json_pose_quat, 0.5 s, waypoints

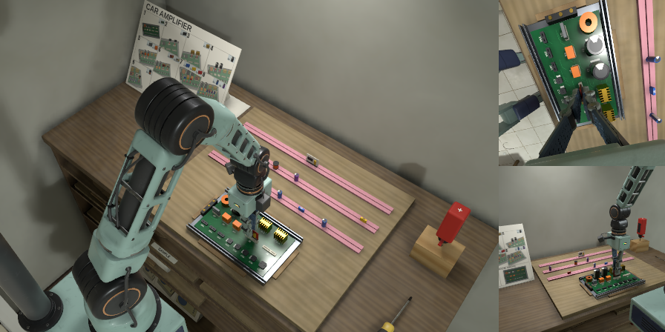R 408 -24 80, -1 0 -100, 100 -1 -1, 6. Base. Camera -132 -469 1170, 49 41 -77, 63 -77 0
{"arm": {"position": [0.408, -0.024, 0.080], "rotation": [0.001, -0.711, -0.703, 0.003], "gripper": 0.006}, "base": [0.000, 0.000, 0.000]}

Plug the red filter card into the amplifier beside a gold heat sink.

{"arm": {"position": [0.408, -0.024, 0.068], "rotation": [-0.001, -0.715, -0.699, 0.001], "gripper": 0.000}, "base": [-0.001, 0.000, 0.000]}
